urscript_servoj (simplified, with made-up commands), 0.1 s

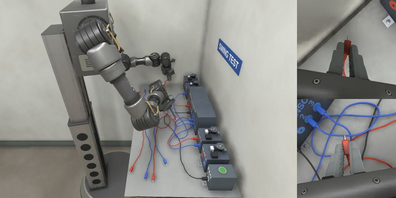R joints 24 16 -68 98 -14 -100 130, 435 -114 865, 42 -31 -86, -75 -64 -14, 11. L joints 13 14 -7 87 -8 -86 37, 543 356 866, 24 23 -94, 41 -91 -12, 11. Torso joints 916. Base. Camera 146 -963 1590, 13 82 -56, 98 -18 -3
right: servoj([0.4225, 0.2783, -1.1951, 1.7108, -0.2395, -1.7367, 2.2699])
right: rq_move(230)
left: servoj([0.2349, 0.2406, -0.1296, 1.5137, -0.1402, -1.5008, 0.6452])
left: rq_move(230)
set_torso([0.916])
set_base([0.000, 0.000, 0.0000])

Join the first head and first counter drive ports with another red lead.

right: servoj([0.4892, 0.2140, -1.2612, 1.6366, -0.2826, -1.6397, 2.2223])
right: rq_move(255)
left: servoj([0.2300, 0.2360, -0.0897, 1.5150, -0.2294, -1.4544, 0.5349])
left: rq_move(255)
set_base([0.000, 0.000, 0.0002])
